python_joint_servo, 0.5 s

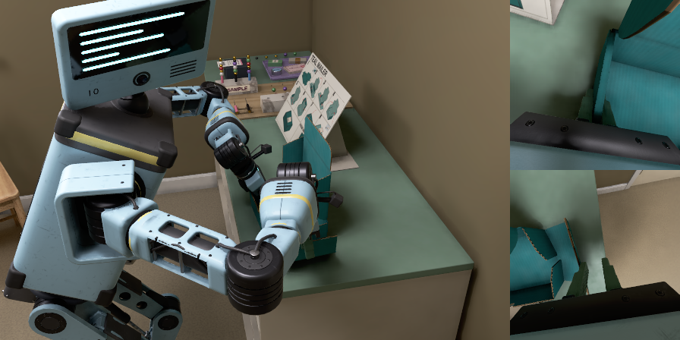R joints 115 47 -87 117 80 -88 66, 481 -199 102, 14 0 -99, 6 -100 1, 26. L joints 100 40 -96 130 33 -90 97, 464 146 26, 57 4 -82, 7 -100 0, 9. Torso joints 387. Base. Camera 232 -1115 918, 12 84 -53, 98 -17 -5
right.servo_j([2.004, 0.823, -1.526, 2.034, 1.401, -1.538, 1.154])
right.gripper.move(0.026)
left.servo_j([1.747, 0.702, -1.669, 2.273, 0.583, -1.568, 1.689])
left.gripper.move(0.009)
torso.move(0.387)
base.move(0.000, 0.000, 0.000)

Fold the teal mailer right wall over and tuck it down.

right.servo_j([2.048, 0.699, -1.517, 2.007, 1.439, -1.577, 1.248])
right.gripper.move(0.055)
left.servo_j([1.740, 0.700, -1.681, 2.272, 0.550, -1.569, 1.697])
left.gripper.move(0.007)
